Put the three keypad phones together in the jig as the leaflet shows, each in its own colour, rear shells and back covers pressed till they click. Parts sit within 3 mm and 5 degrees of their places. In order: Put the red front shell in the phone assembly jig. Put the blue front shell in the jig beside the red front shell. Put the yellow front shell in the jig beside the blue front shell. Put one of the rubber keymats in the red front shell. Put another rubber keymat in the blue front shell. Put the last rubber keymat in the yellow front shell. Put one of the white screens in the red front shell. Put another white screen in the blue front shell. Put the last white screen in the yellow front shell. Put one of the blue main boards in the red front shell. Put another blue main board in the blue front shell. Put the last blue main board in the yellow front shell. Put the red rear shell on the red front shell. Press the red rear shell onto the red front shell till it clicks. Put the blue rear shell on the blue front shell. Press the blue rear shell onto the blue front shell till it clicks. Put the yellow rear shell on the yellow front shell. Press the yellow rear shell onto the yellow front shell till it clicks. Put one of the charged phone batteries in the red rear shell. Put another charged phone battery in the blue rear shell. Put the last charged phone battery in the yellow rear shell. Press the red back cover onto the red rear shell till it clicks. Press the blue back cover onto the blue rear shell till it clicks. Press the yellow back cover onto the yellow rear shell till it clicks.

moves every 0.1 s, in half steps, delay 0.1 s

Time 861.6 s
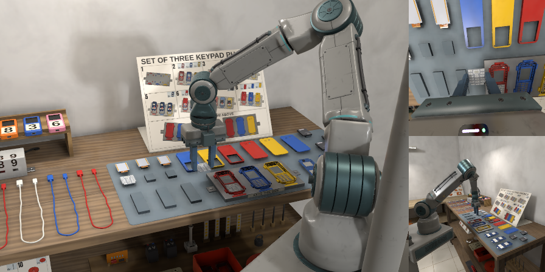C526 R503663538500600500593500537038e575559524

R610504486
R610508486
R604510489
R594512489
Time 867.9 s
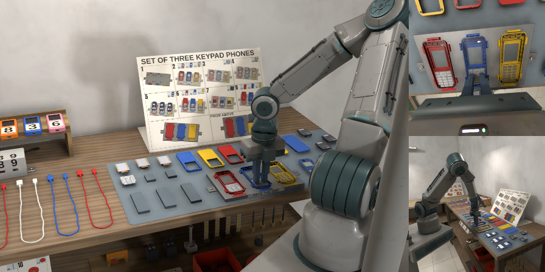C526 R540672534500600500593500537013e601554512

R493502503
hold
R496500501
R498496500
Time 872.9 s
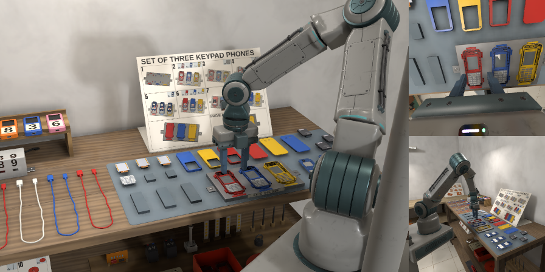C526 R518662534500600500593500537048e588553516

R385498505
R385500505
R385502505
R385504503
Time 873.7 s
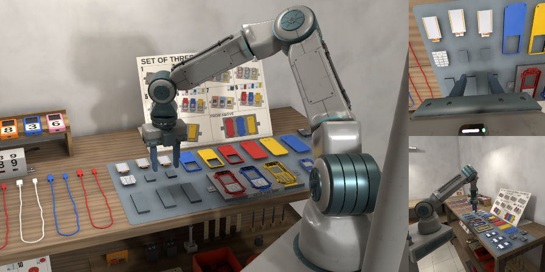C526 R472663536500600499593500537048e551567528

R404510502
R424512504
R444512504
R471510503
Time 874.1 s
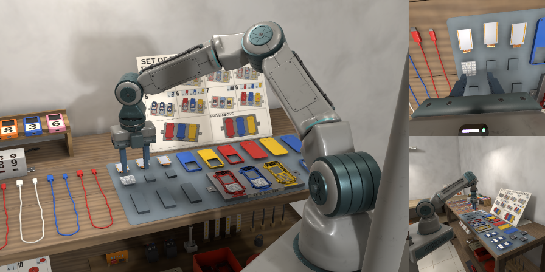C526 R455665536501600499593500537048e535576528

R488508500
R498506500
hold
hold
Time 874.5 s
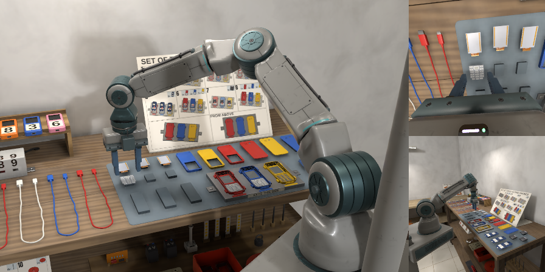C526 R449667537500600500593500537048e531578528

hold
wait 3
R500516500
R500530500
R500534500
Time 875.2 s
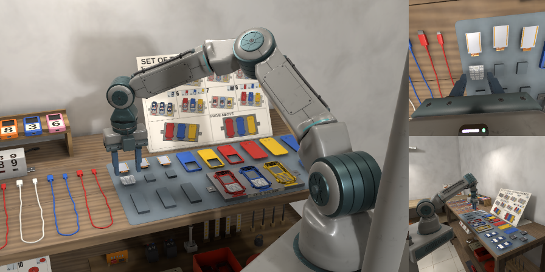C526 R449668537500600500593500537048e531579528

R500524500
R500512500
hold
R500500500
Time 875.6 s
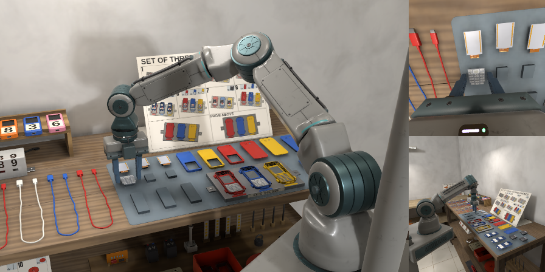C526 R449673537500600500593500537048e530581529

R500500500500500500488
hold
hold
hold
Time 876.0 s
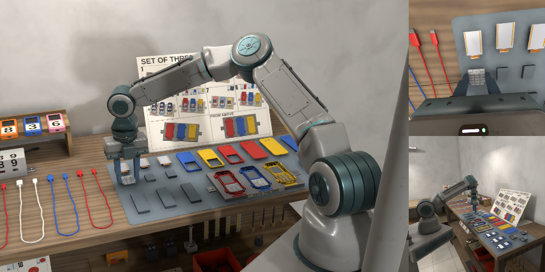C526 R449673537500600500593500537038e530581529

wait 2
R500484500
R504468499
R526460501
R555466502
R584474506
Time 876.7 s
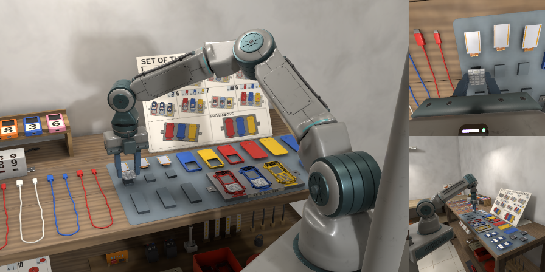C526 R451668536500600500593500537038e533578528

R599482504
R607488504
R609492504
R611494505
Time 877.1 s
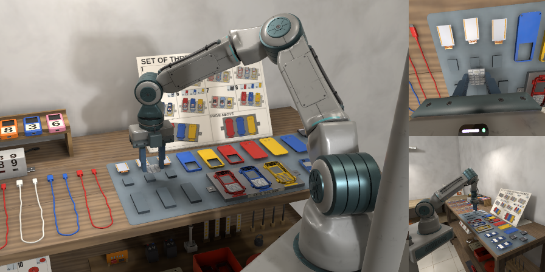C526 R469664538500600500593500537038e549569529

R611494505
R611496505
R609498504
R609500502
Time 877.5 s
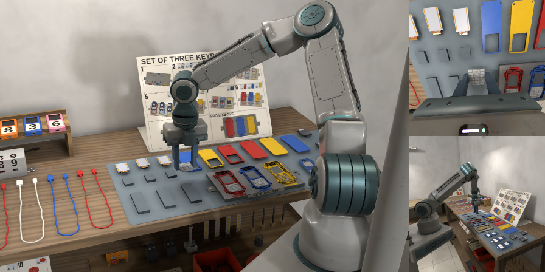C526 R491663539500600500593500537038e567561526

R609500504
R611502505
R611502505
R611504505
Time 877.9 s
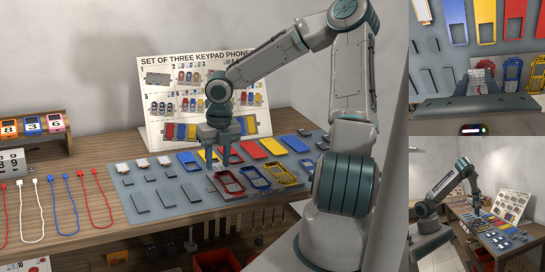C526 R510663539500600500593500537038e585556520

R609504504
R609508504
R607508504
R603510503
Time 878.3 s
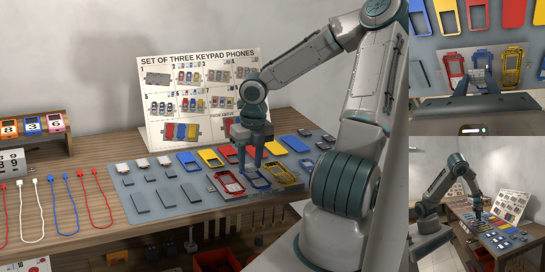C526 R535664540499600500593501537038e600553512

R593510501
R575510502
R555510502
R530510502
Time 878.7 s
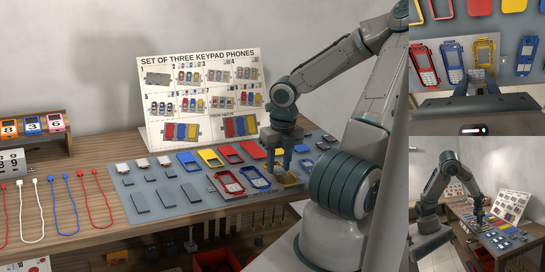C526 R554666541499600500593501537038e612553504

R512510502
R500506500
hold
hold
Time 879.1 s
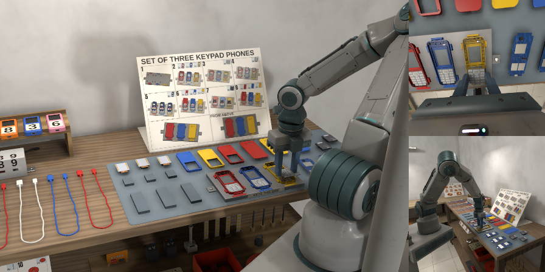C526 R558668541500600500593500537038e614554503

hold
hold
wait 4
R500508500
R500514500
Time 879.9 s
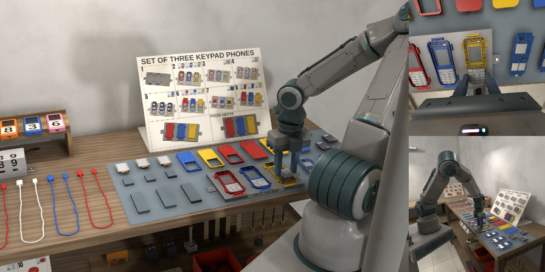C526 R557668541500600500593500537038e614554503

R500514500
R500510500
hold
R500502500500500500507
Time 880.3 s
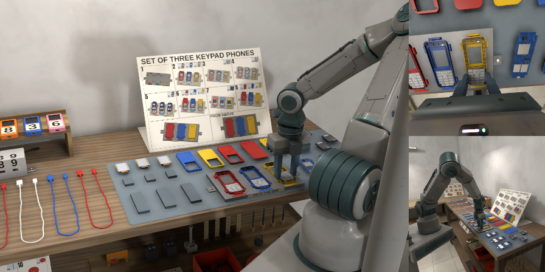C526 R558671541500600500593500537038e614555504

hold
hold
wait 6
R500498500
R500496500500500500468
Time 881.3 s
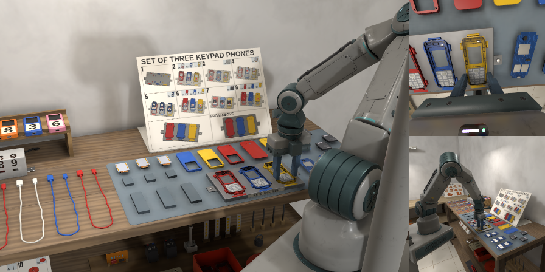C526 R558671541500600500593500537045e614555505

hold
R500502500
R500506500
R500508500
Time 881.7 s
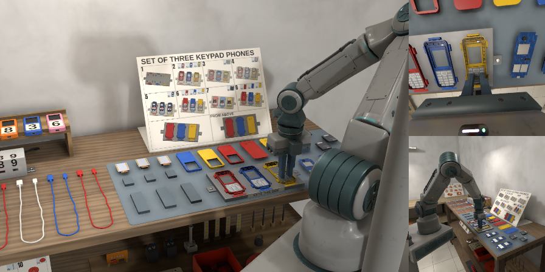C526 R558671541500600500593500537013e614555504

R502506502
R501504504
R502500509
R502500509
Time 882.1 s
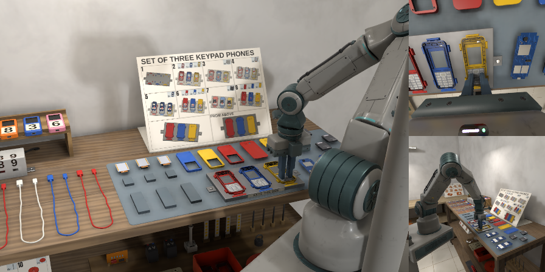C526 R558672542500600500593500537013e614556505

hold
hold
R499496496
R499490494
hold
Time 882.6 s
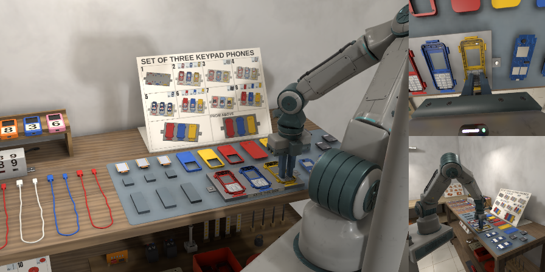C526 R558672543500600500593500537013e614556505

R500496498500500500532
hold
hold
hold
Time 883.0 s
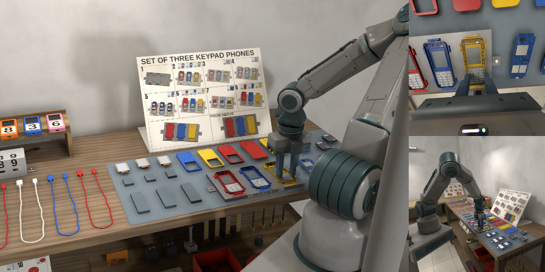C526 R558670542500600500593500537045e614555504

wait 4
R498500498
R499500496500500500468
hold
R498502500
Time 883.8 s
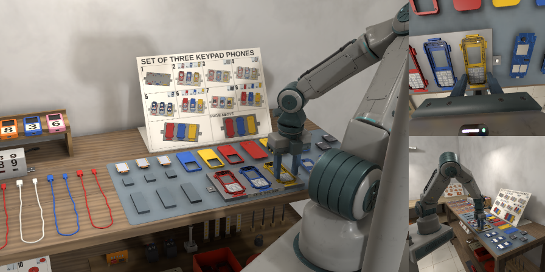C526 R558670542500600500593500537045e614555504

R500506500
R500510500
R499506496
R501506496
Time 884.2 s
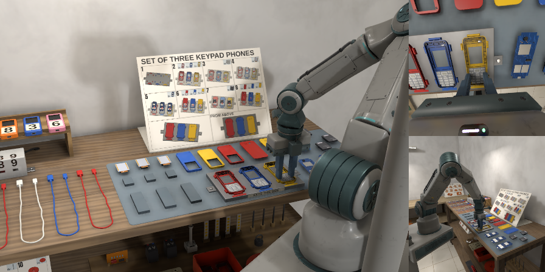C526 R557671541499600500593501537013e614555505

R497500493
R498500491
hold
hold
